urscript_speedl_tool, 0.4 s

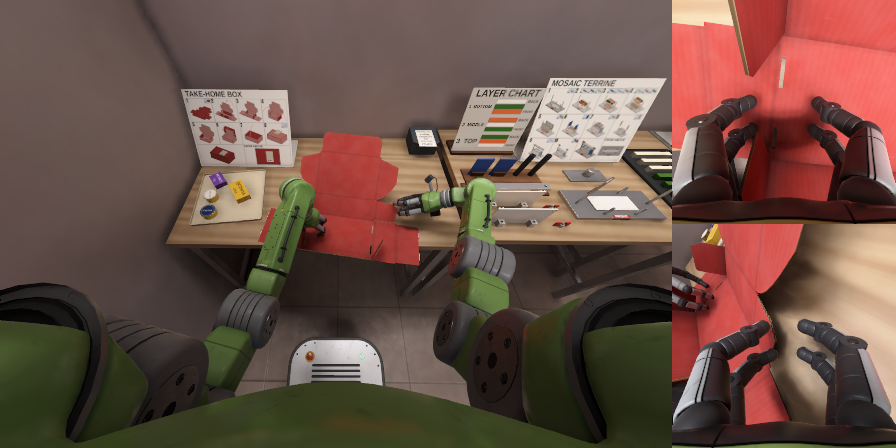R 240 677 510, -76 59 25, 58 46 68, 30, tips 18 -23 146, 18 23 147, -18 23 146, -18 -16 144. L -100 699 425, 1 99 17, 100 0 -6, 60, tips 18 38 147, 18 -38 147, -18 -40 146, -18 37 146. Base. Head 0 57. Camera 721, 0 84 54, 100 0 0

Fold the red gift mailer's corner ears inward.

speedl(in_tool([0.000, -0.077, 0.071, -0.04, 0.02, -0.03]), a=5) # right
rq_move(195) # right
set_thumb([0.000, 0.000, 0.000]) # right
set_index([0.000, 0.000, 0.000]) # right
set_middle([0.000, 0.000, 0.000]) # right
set_ring([0.000, -0.003, 0.001]) # right
speedl(in_tool([0.000, 0.000, 0.000, 0.00, 0.00, 0.00]), a=5) # left
rq_move(133) # left
set_thumb([0.000, 0.000, 0.000]) # left
set_index([0.000, 0.000, 0.000]) # left
set_middle([0.000, 0.002, 0.003]) # left
set_ring([0.000, -0.003, 0.000]) # left
set_base([0.000, 0.000, 0.000])
set_head([0.00, 0.00])
